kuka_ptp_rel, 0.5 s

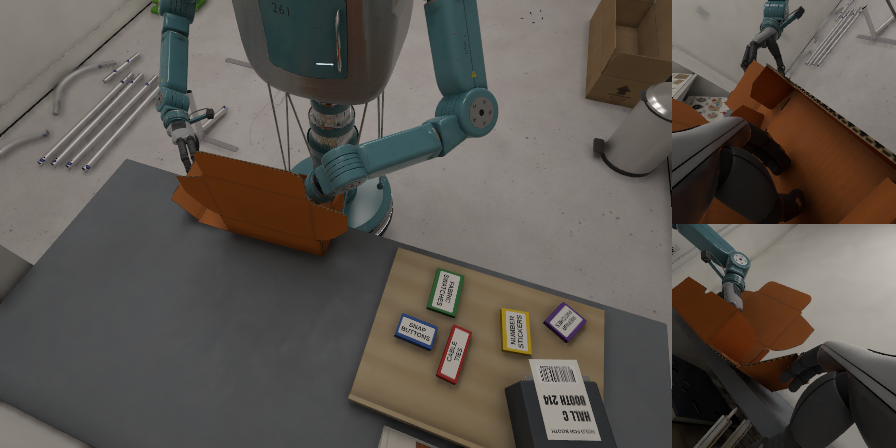R joints -11 40 -18 99 -18 27 43, 406 -197 772, 57 49 -65, 49 43 76, 71, tips 15 4 124, 21 91 125, 4 90 125. L joints 38 31 -47 97 64 -62 -51, 461 91 778, 18 -1 -98, -5 100 -2, 31, tips 16 -31 122, 20 -78 125, 5 -77 124. Torso joints 287. Base. Camera 855 351 1499, -49 -20 -85, -34 94 -3

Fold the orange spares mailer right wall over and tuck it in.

R: PTP_REL {A1 -2.01, A2 -6.54, A3 3.49, A4 -3.72, A5 0.69, A6 2.86, A7 -5.13}
R: GRIP(70.6)
L: PTP_REL {A1 -0.06, A2 1.11, A3 4.35, A4 5.65, A5 2.77, A6 -1.91, A7 10.63}
L: GRIP(60.8)
L: SET_thumb({thumb_x -1.1, thumb_y 21.3, thumb_z 2.8})
L: SET_index({index_x 0.9, index_y -12.9, index_z 1.2})
L: SET_middle({middle_x 0.0, middle_y -7.5, middle_z 0.8})
